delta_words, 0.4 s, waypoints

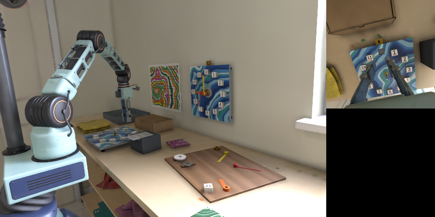R -232 288 1314, 0 100 1, 62 0 -79, 37. Base. Camera 404, -1 18 98, 100 7 0

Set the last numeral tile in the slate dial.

R right 74 up 8 near 136 ccw 10 B500500500
